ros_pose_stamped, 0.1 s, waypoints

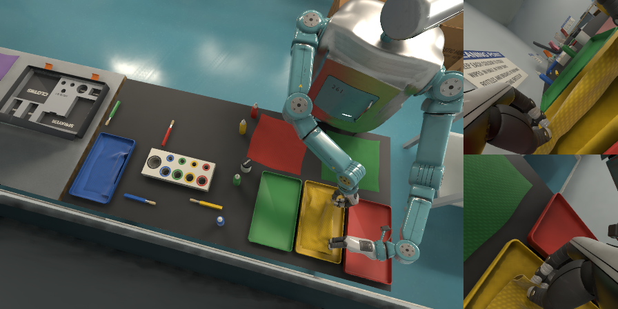R 468 169 42, 22 -26 -94, -7 96 -28, 0, tips 17 41 122, 21 56 124, 5 53 125. L 630 229 42, 30 -39 -87, -29 83 -47, 0, tips 16 -48 121, 21 -60 125, 4 -56 123. Base. Camera 864 -96 1003, -34 -19 -92, -52 85 2
right_pose: {position: {x: 0.4677, y: 0.1690, z: 0.0417}, orientation: {x: -0.052, y: 0.983, z: -0.138, w: 0.107}}
right_gripper: {position: 0.0000}
right_thumb: {thumb_x: 0.0170, thumb_y: 0.0411, thumb_z: 0.1222}
right_index: {index_x: 0.0208, index_y: 0.0559, index_z: 0.1241}
right_middle: {middle_x: 0.0047, middle_y: 0.0525, middle_z: 0.1248}
left_pose: {position: {x: 0.6304, y: 0.2287, z: 0.0417}, orientation: {x: -0.178, y: 0.950, z: -0.228, w: 0.115}}
left_gripper: {position: 0.0000}
left_thumb: {thumb_x: 0.0164, thumb_y: -0.0481, thumb_z: 0.1213}
left_index: {index_x: 0.0212, index_y: -0.0600, index_z: 0.1248}
left_middle: {middle_x: 0.0039, middle_y: -0.0560, middle_z: 0.1230}
base: {forward: 0.0000, left: 0.0000, turn_left: 0.000}

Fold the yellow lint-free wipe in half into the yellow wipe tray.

right_pose: {position: {x: 0.4637, y: 0.1806, z: 0.0411}, orientation: {x: -0.046, y: 0.984, z: -0.132, w: 0.109}}
right_gripper: {position: 0.0006}
right_thumb: {thumb_x: 0.0167, thumb_y: 0.0521, thumb_z: 0.1180}
right_index: {index_x: 0.0206, index_y: 0.0487, index_z: 0.1214}
right_middle: {middle_x: 0.0046, middle_y: 0.0472, middle_z: 0.1221}
left_pose: {position: {x: 0.6278, y: 0.2386, z: 0.0404}, orientation: {x: -0.178, y: 0.951, z: -0.224, w: 0.114}}
left_thumb: {thumb_x: 0.0167, thumb_y: -0.0557, thumb_z: 0.1178}
left_index: {index_x: 0.0203, index_y: -0.0498, index_z: 0.1212}
left_middle: {middle_x: 0.0040, middle_y: -0.0554, middle_z: 0.1228}
base: {forward: 0.0001, left: 0.0003, turn_left: 0.000}
